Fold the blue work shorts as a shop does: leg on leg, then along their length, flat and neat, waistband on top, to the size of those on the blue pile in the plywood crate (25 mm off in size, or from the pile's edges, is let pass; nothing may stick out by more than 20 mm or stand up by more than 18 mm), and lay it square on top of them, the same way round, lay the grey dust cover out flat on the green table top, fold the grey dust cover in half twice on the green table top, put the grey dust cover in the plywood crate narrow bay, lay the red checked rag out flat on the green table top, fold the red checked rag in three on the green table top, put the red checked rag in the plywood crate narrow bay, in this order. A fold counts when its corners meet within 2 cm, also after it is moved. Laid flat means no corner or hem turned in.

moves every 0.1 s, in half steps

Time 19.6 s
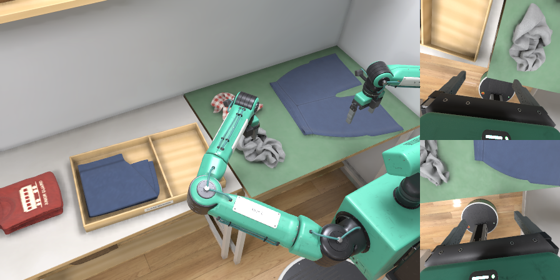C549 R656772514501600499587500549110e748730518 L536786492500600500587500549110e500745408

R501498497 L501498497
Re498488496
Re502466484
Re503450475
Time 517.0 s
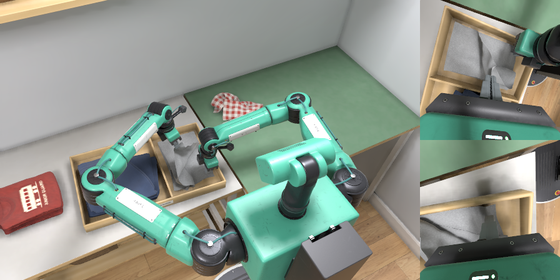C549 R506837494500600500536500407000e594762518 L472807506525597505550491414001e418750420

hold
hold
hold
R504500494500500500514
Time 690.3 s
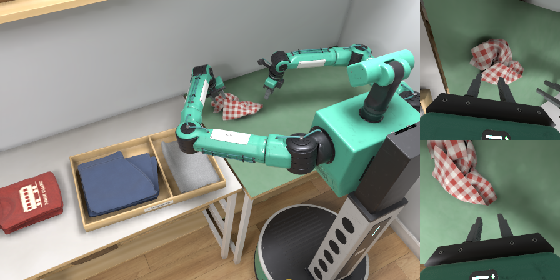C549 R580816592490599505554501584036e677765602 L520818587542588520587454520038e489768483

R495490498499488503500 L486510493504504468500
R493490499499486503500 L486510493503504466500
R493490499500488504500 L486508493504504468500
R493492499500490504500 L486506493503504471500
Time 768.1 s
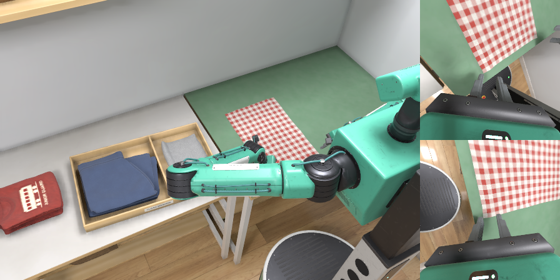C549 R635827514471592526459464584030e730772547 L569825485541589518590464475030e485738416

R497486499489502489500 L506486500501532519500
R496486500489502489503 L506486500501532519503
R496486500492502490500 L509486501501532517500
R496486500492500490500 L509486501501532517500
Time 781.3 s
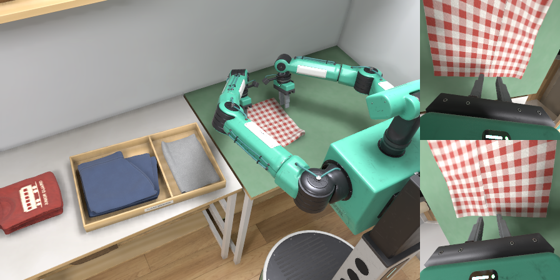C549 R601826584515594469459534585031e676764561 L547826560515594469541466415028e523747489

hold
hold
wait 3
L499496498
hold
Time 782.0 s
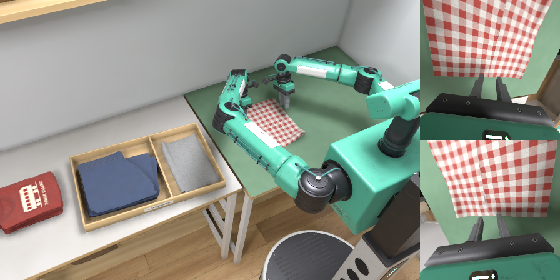C549 R601826584515594469459534585031e676764561 L547826560515594469541466415028e523747489

hold
hold
R504498490503500501497 L498498505503500501503
R511500480505500502494 L496498512505500502504
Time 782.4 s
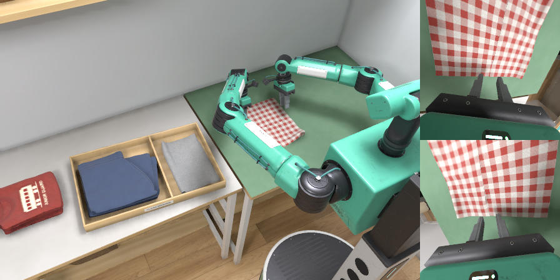C549 R601826583515594470459533585025e677764561 L546826561514594470541467415032e523747489

R519500468509500505500 L493498520508500503500
R525500457511500506496 L490498528511500506500
R528500452514500507500 L485498532513500505500
R528500454514500507496 L485498532513500505500
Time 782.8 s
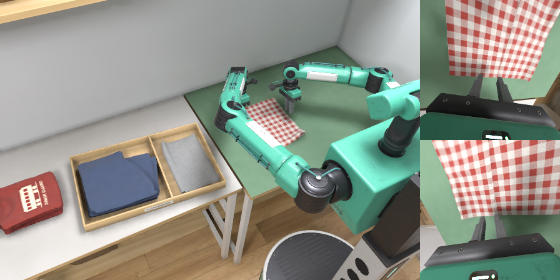C549 R606827575510597479458523588017e688765562 L544826568511597477542475413032e524747491

R527500454514500507500 L483498533513500505500
R525500455513500505497 L486498534513500505504
R525500455513500505500 L486498534513500505500
R525502455513500505500 L486500534512500508500
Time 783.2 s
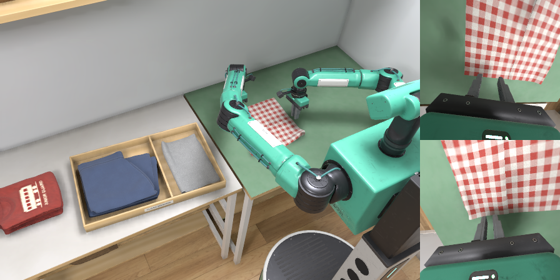C549 R611827566506599489457512589014e699766562 L540826575507599486542484411036e527748492

R526506453511500506500 L485502537514500507500
R524512453511500506500e532504498 L485504537516500506500e522506517
R522520454511500506500 L482508535516500506500
R520526459510500504500 L483510533516500506500
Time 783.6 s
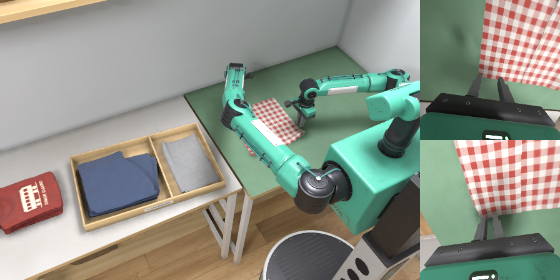C549 R616831556501600497457503590014e707767562 L537827583502600496543495410036e530749495

R516532470508500503500 L487514527511500506500
R511538478 L491516519506500504500
R507542486 L494518511
R504540490 L496516506
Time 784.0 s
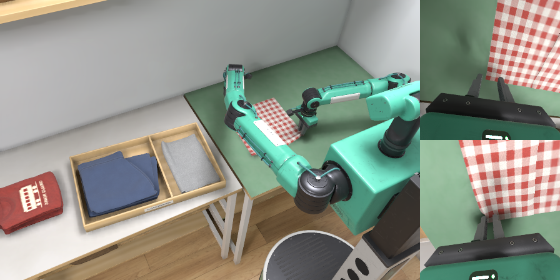C549 R618839553500600500457500590014e710771560 L535831587500600500543500410036e534752497

R501534493 L499514503
R500524496 L499512498
R501514497
R501504497500500500497
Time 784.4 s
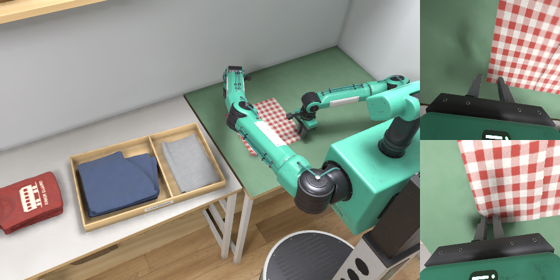C549 R619843552500600500457500590013e710774560 L535833588500600500543500410036e536754498

R501504497500500500496
hold
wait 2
R499494498
R499480498500500500503
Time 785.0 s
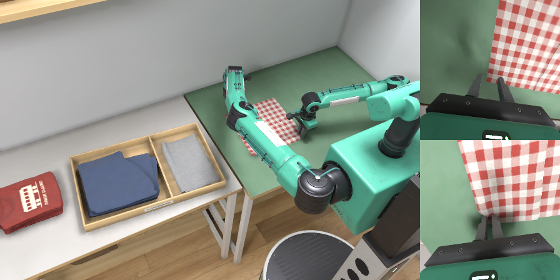C549 R619843552500600500457500590010e710774560 L535833588500600500543500410036e536754497

R498462501
R497450503500500500505
R494450511
R488454522500500500504e486474508
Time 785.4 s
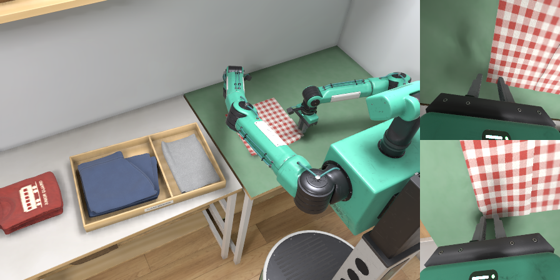C549 R618834553500600500457500590018e710770561 L535833588500600500543500410036e536754497

R483464531e480476508
R481470534
R485480528
R487484521
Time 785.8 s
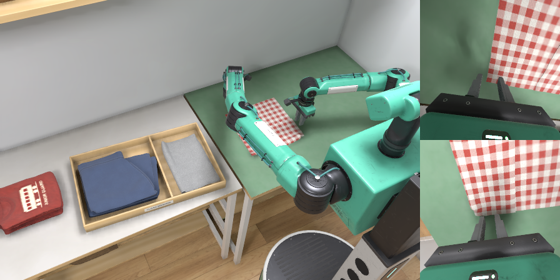C549 R614828560500600500457500590022e707766562 L535833588500600500543500410036e536754497

R493492509
hold
hold
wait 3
R498498496
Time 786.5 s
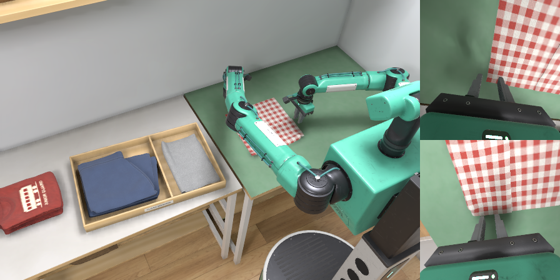C549 R613827562500600500457500590022e706766562 L535833588500600500543500410036e536754497

hold
hold
hold
R498500501500494500503 L502494490502506499500
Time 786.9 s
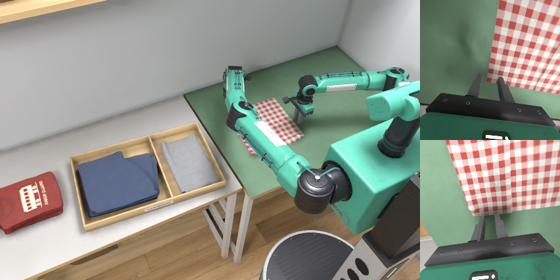C549 R613827562500600500456500590022e706766562 L535833588500600500543500410036e536754497

R500500504500486500505 L504492483502514499500
R499498507500476500500 L505488476500524500500
R499498509500466500500 L509488468500534500500e473486487
R498500512500462500500 L510488466500538500500e471482482
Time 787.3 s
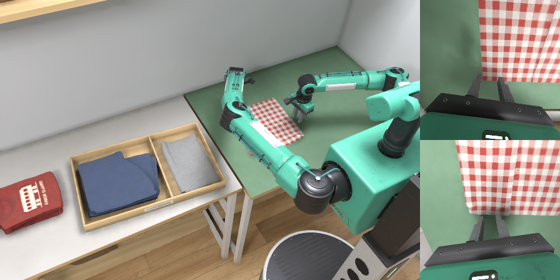C549 R613828564500600499440501580027e706766562 L536832583500600500524500403036e529751494

R498502512502464499504 L509488464500536500500e470486480
R498500512502464499500 L510490466500536500500e476488484
R498504512500462500500 L509494464500538500500
R498502512500462500500 L510492466500538500500
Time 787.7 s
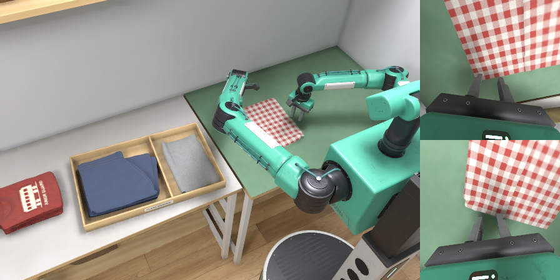C549 R612828567500600500421500561031e705764563 L538830576500600500498500400036e523747489

R500506511500462500504 L510496466500538500500
R500504511500462500500 L510496466499536498500
R498504510500464500500 L510496466499536498500
R498504510502464499500 L509496464500538500500e480494484
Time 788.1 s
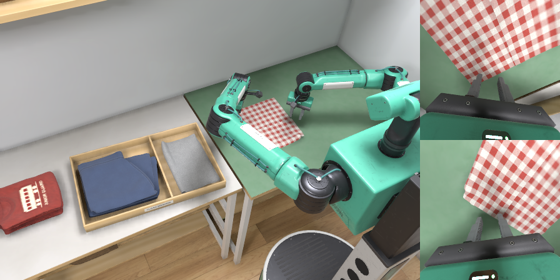C549 R612830569500600499407501537035e704764563 L540830570500600500471500404036e517746485

R498504510503464501500 L511498465500538500500e486492488
R499506509501462502500 L511500465500536500500
R500508511500462500500 L511504465500538500500
R499508509499464498500e492496501 L510506466500538500500
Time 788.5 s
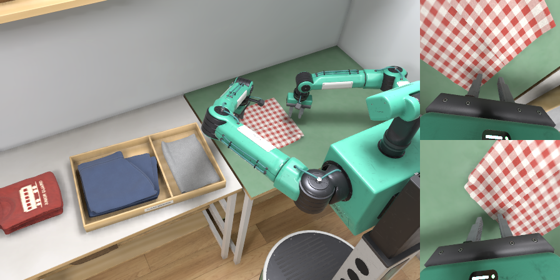C549 R612831572500600500401500511035e704764563 L543830563500600500446500416036e513744481

R499508509500462500500e492496501 L510508466500538500500
R499510509500462500500e494498500 L510510466500536500500
R499512509500462500500 L511512465500536500500
R499512509500464500500 L510514466500536500500
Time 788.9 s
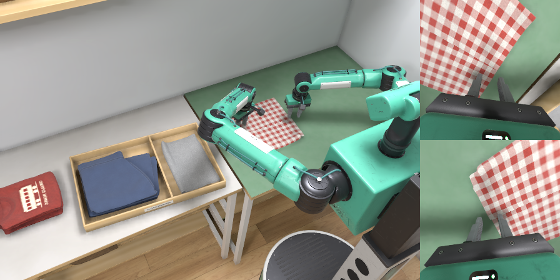C549 R612834574500600500401500487035e703764563 L544833557500600500428500431036e509744477

R499512509500464500500 L510514466500536500500
R499512507500468500500 L509514470500534500500e492504492
R500510504500472500500 L508512473499528498500
R502508504501478502500 L507510480500522500500
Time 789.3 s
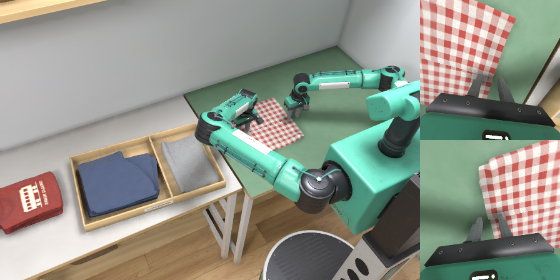C549 R611837576500600499408500462035e702764563 L546836550500600500412500452036e507745474

R501504502501484502500 L505508485500516500500
R501502502 L503502492
hold
L501498497
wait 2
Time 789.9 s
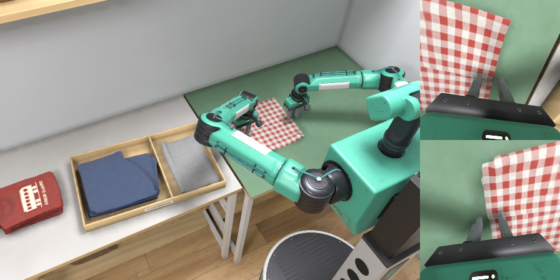C549 R611837576500600500410500457035e702765563 L547837549500600500410500456036e506745473

R501502497 L501502497
R501506497 L501506497
R504512498 L499512498
R504516500 L499518498
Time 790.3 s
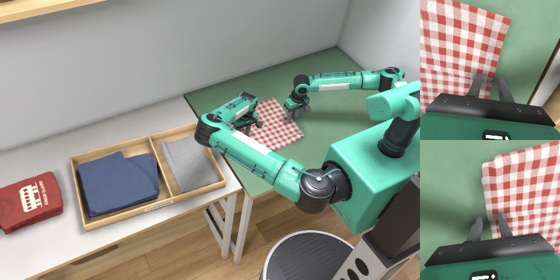C549 R612839576500600500410500457035e702766563 L546839549500600500410500456036e507746474

R504518500 L500518496
R504516498 L500516496
R503512497 L499510498
R503508497 L499506498
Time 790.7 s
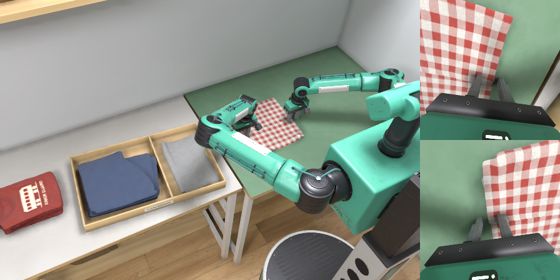C549 R612843576500600500410500457035e702767562 L546842548500600500410500456036e507749474

L502502499
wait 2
R500504500 L501504497
L499504498
R502504499 L497504497
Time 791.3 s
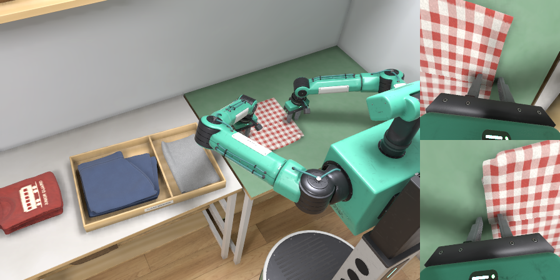C549 R612843576499600500410499457035e702768562 L546843548500600500410500456036e507749474

R501506497501500497496 L493504494500500500495
R499504498
R499506498501500497494 L497504497498500501489
R498506496500500500500 L502504499
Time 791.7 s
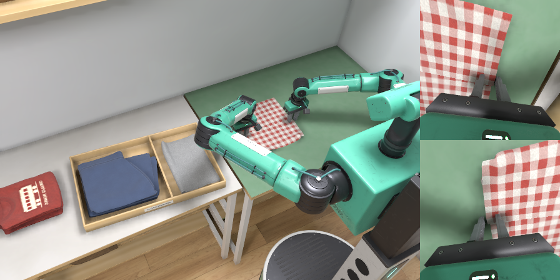C549 R612843576500600500410500457026e701768562 L546842548501600501410501457026e506749473

R498506496500500500495 L502506499499500503494
R497506497 L502506499
R497506497501500497495 L502506499500500500495
L504506500
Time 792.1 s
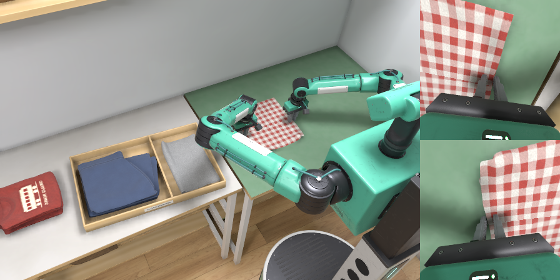C549 R611843576499600500410499457016e701768562 L546842548500600500410500457017e507749474

R497506497500500500494 L506506500500500500493
R496506495 L506506500
R496506495500500500495 L506506500500500500496
R494506496 L507506501e508498510
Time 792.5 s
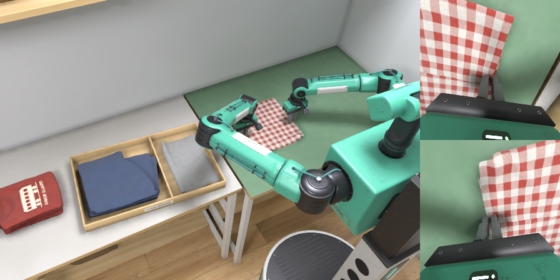C549 R610843575500600500410500457008e700768562 L547842549500600501410500457007e507749474

R494506496 L509508501e508500510
R494506496 L509506501
R496506495 L508506499
hold
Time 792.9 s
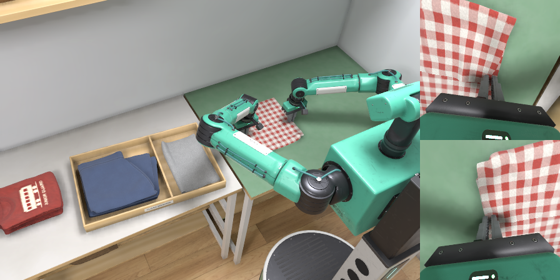C549 R610843575500600500410500457008e699768562 L548842549500600500410500457007e508748475

hold
R498506496
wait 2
R498500496500500500505 L504500498500500500505
R498494496500500500511 L504494498500500500511
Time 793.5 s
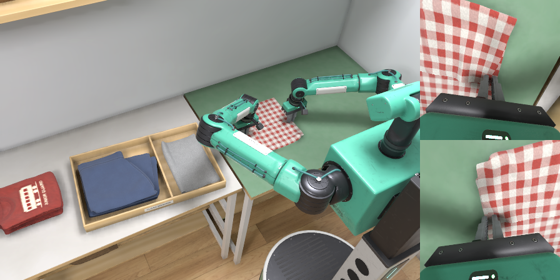C549 R609843575500600500410500457011e699768562 L548842549500600500410500457008e508748475

R499484498 L502484499
R501476497500500500516 L501476497500500500516
R501468497e502480504 L501470497
R501468497 L501468497
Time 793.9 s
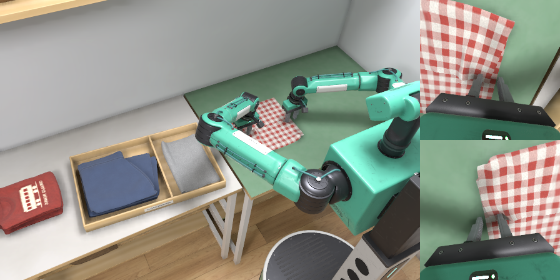C549 R609839575500600500410500457035e700766563 L548838549500600500410500457034e507746475

R500478500 L501478497
hold
hold
hold
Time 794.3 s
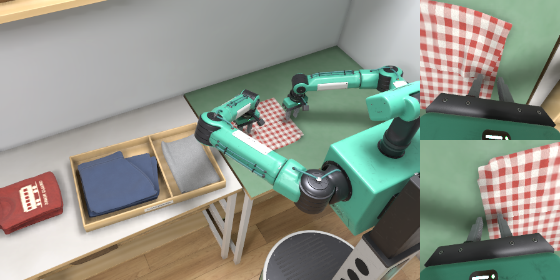C549 R609837575500600500410500457035e700764563 L548836549500600500410500457034e507745474

R501498497
hold
R499502498500500500489 L503502501500500500489
R497510499 L506512504
R497516499500500500484 L509518507500500500481
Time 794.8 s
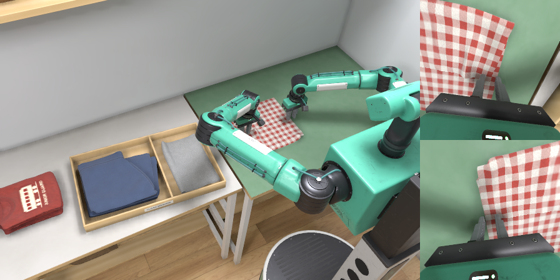C549 R609838575500600500410500457014e699765563 L549838550500600500410500457013e508746475

R497518499 L510520509
R497518499 L508518508
R499516498 L505516502
R499514498 L502512499
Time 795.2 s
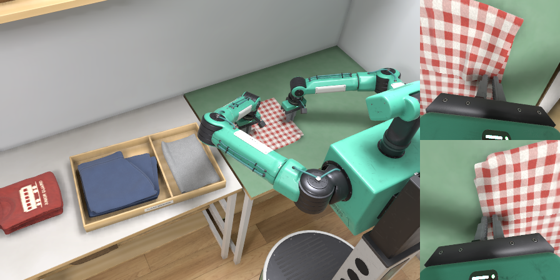C549 R608842575500600500410500457013e698767562 L550842552500600500410500457012e509749477

R499512498 L501510497
R499510498 L498508496
R500504500 L493504494
R499504503 L490504491
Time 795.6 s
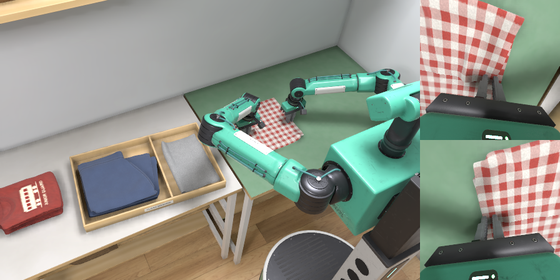C549 R608843575500600500410500457013e698768562 L550842551500600500410500457012e509749477

L487504490e496500495
R500504504 L488504492e499498498
R498502505 L486504493
R497504508 L489504494
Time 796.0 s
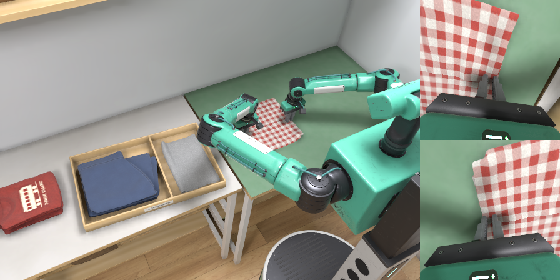C549 R608843576501600500410500457013e697767562 L548842550500600500410500457012e508748476

R493502509
R492502516
R491504519501500502497
R492502518501500502494
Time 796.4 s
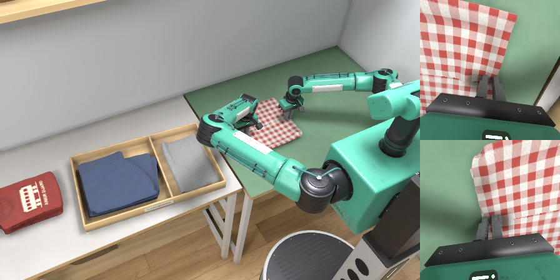C549 R606843579500600500410500457004e695767562 L547842550500600500410500457012e508749475

R492502516500500500503 L497504497
R490502517
R490502517
R492502516
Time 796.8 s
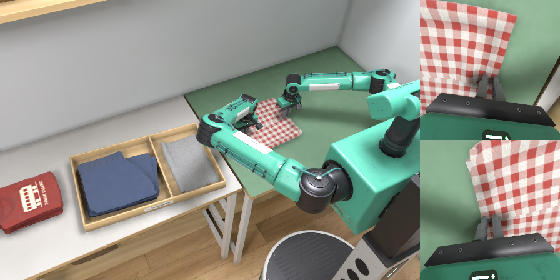C549 R604843582500600499410500457012e692767562 L547842550500600500410500457012e508749475

R492502516
R492502516
R490502517
R490502517
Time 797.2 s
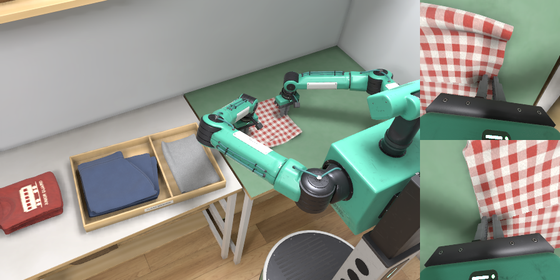C549 R602843586500600499410500457012e690768562 L547842550500600500410500457012e508749475

R492502516
R493502514
hold
hold
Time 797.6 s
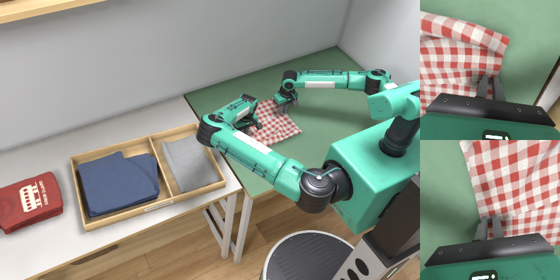C549 R601843588500600499410500457012e687768562 L547842550500600500410500457012e508749475

hold
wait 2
L493504505
R503502501 L491504510
L490504513
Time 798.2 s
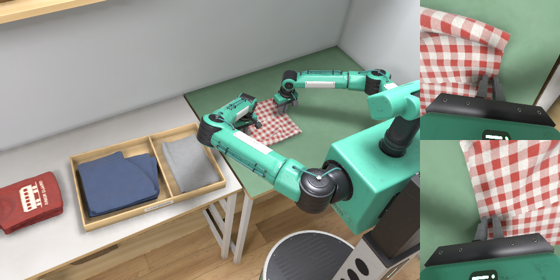C549 R601843588500600500410500457012e687768562 L546842551500600500410500457012e508749476

L491504515
R503502501 L491504515
L491504515
R503502503 L492504516
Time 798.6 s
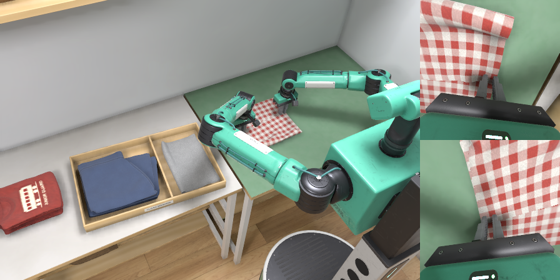C549 R601843588500600500410500457012e687768562 L545842554500600500410500457012e510750477

L492504516
L492504516
R504502500 L491504515
L491504515
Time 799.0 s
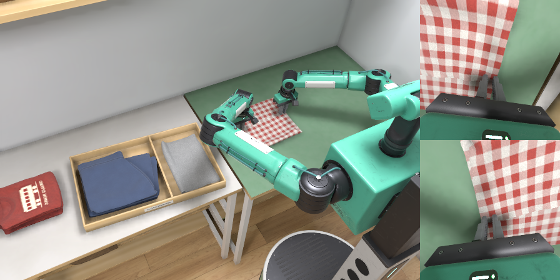C549 R601843589500600500410500457012e688768562 L543842558500600500410500457012e511751478

R505502502 L491504515
L494504516
L493504514
L495504509
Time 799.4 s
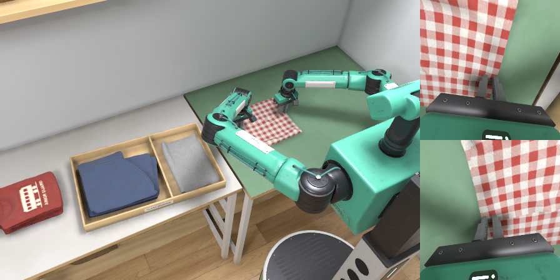C549 R601843589500600500410500457012e688768562 L541842561500600500410500457012e512752480

hold
hold
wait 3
R505492496 L501492497
R505480491 L504482494e501486502
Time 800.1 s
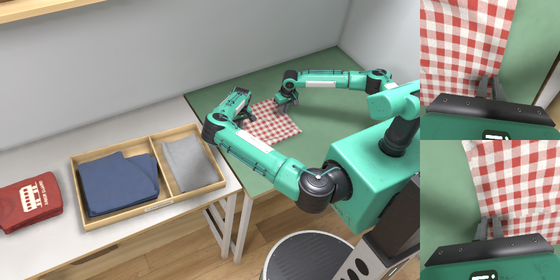C549 R602842589500600500410500457012e688767562 L541842561500600500410500457012e512752480

R508470482 L509474485
R512468471 L514472477
R516476461 L519478468
R517482458 L522482465
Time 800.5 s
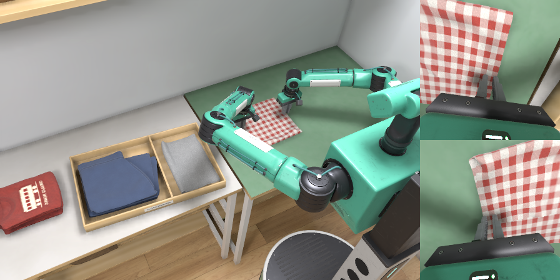C549 R604837583500600500410500457012e693764562 L545837556500600500410500457012e510747478

R519488451 L525488455
R522492448 L527492450
R522494443 L530492447e486486486
R524496447e524502501 L527494450
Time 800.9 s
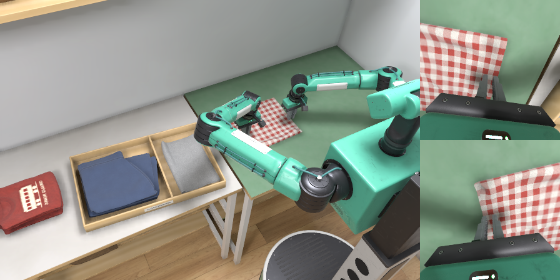C549 R608836572500600500410500457012e699765562 L550836546500600500410500457012e506744473

R519496457 L523496460
R514496470 L516496472
R506500482 L510500483
hold
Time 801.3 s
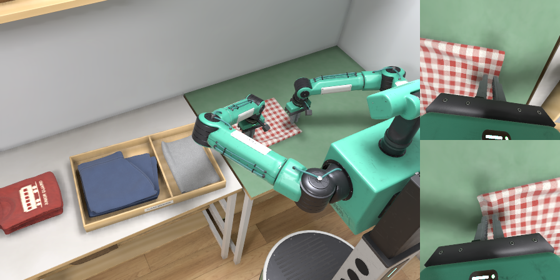C549 R611836567500600500410500457012e702764562 L553835541500600500410500457012e505743471

hold
R501498497
R503500497 L501500497
R506508493 L502508490
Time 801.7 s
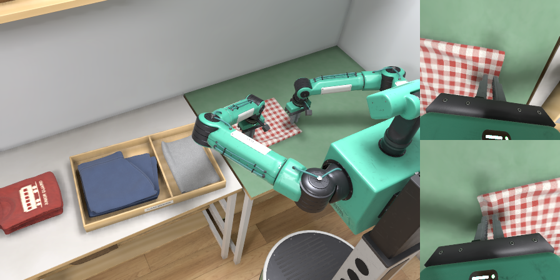C549 R611836566500600500410500457012e702764562 L553836541500600500410500457012e505743471

R511518491 L506518482
R512524488 L507524480
R514526488 L506524482
R510520492 L504518488
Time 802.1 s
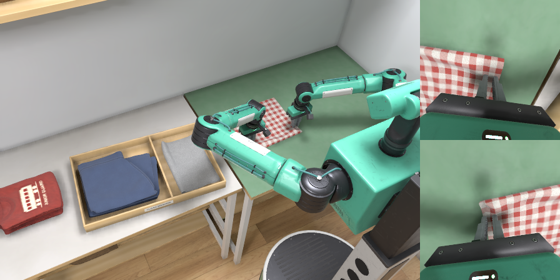C549 R614841564500600500410500457012e704767562 L554841538500600500410500457012e504745470

R505514496 L501514493
R499510498 L501510497
R499510498 L501508497
R501506493 L503504492
